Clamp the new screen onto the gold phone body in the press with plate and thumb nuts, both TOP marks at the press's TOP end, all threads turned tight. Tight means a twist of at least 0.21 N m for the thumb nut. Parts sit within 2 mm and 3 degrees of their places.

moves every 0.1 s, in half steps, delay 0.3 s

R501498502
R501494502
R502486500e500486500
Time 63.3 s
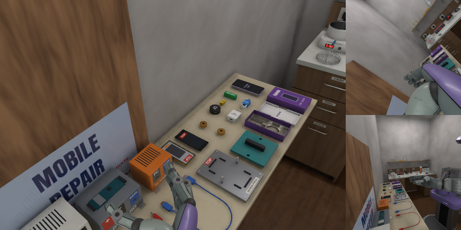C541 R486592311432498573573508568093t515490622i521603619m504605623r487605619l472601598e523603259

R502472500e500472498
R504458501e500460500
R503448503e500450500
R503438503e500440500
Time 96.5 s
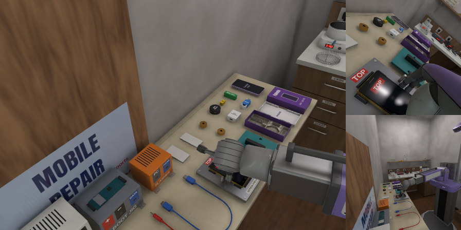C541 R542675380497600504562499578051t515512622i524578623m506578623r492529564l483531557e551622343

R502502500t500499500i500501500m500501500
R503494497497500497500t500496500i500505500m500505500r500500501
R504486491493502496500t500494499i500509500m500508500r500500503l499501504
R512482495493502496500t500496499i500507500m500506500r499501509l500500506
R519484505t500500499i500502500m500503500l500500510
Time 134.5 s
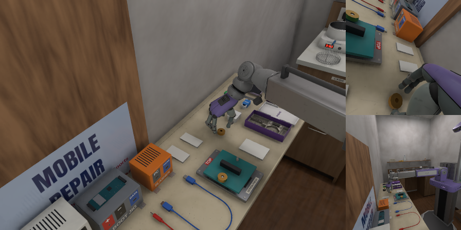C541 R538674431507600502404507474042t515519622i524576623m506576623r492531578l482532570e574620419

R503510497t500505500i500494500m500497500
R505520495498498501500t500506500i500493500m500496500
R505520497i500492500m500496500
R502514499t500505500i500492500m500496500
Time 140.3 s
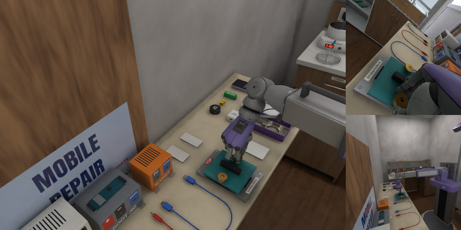C541 R547669392505600504429507430025t514527622i525565623m506567623r492529565l483531556e576616392

R490498541t500496500i498495499m500498498
R500500543t500498500i497491499m500501499
R518500535t500499500i497488498m500502500
R533500525i498486497
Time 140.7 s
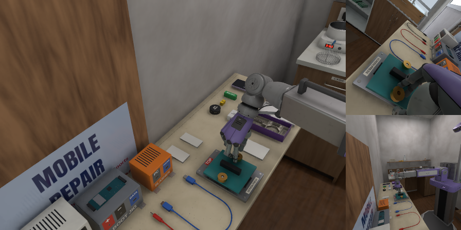C541 R545669397505600504429507430032t514525621i526576624m506566623r492528565l483531557e575616397

R540498506i499487497
R540498489i500493498
R536498478t500501500i501504501m500501500r500501505l499501504
R532498471t501501500i501508502r500501506l500500506
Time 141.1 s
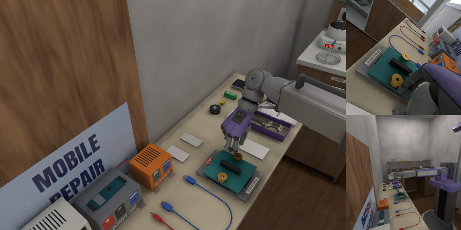C541 R549669402505600504429507430028t514523621i523563622m506569622r492528565l483531557e578616401

R525498467i501508502r500500506l500500510
R517500463i500505501m501503501r499502508l500501507
R503500464m501505502r500501503
R487500468m502506502r500501502l500501502
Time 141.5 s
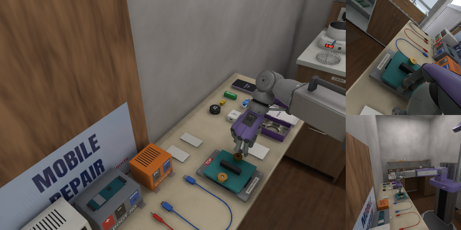C541 R556669397505600505429507430028t514524622i524568623m505566621r492529570l482531562e584615396

R474500479m501508503r500501501l500500503
R467500494m501508502
R463500509m500508502l500500501
R461502525l500500501
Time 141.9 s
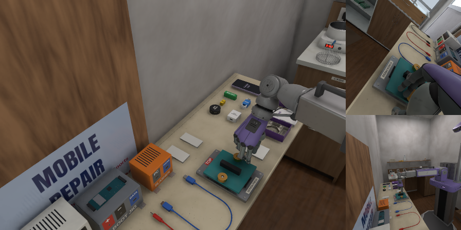C541 R555669391505600505429507430029t515524621i524570623m507566622r492530575l482532567e583615390

R465502534
R472500536m498496499
R484500539m498495499
R498500541i499492499m499496499
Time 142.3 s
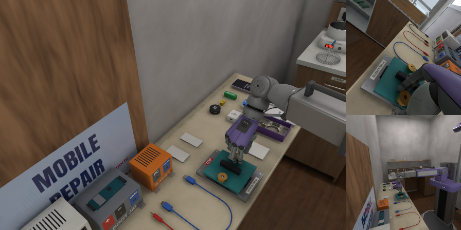C541 R548669393505600504429507430036t515524621i525574623m507577624r492531576l482532568e577616393

R514500534i499490499m500496499
R527500525i499487499
R537500507i499486499
R544498490i500487498
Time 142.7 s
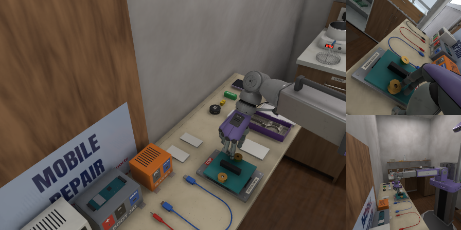C541 R546669400505600504429507430036t515524621i524578623m506571623r492531576l482532568e575616400

R541498475
R534498471i501502500r500500501
R525500467i501506501l501500501
R517500463i501507501m501503501
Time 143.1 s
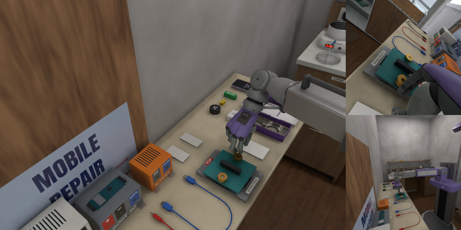C541 R553669400505600505429507430027t515524621i523563622m506570623r492531576l482532568e582616399

R501500463m501505502
R487500468m501506502
R474500481m500506502
R467500494m500508502
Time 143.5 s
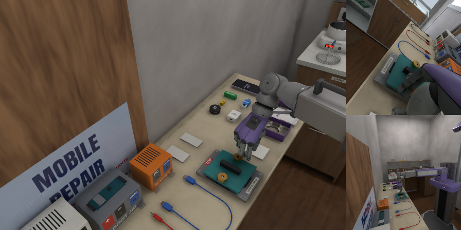C541 R557669393505600505429507430029t515525621i524570623m506567622r492531577l482532569e585616392

R463500509
R461502523m499506501
R469504517m498500500
R481504501m498496499
